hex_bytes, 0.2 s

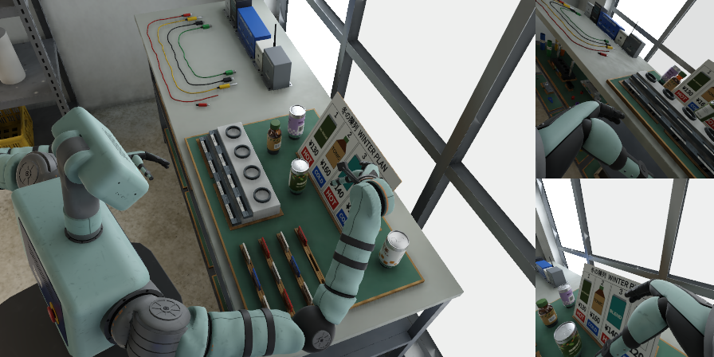R 234 821 690, -43 71 56, 80 1 60, 81, tips 13 -10 103, 18 89 104, 3 90 105. L -284 1032 859, 85 31 -42, -29 -39 -88, 81, tips 13 10 103, 18 -89 104, 3 -89 105. Base. Camera 1089, 3 78 63, 100 -4 0

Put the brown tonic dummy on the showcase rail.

7757FA88C8008008000008008008008008008008008008006D87648797FD7D17BB000800800800800800800800800800800800800
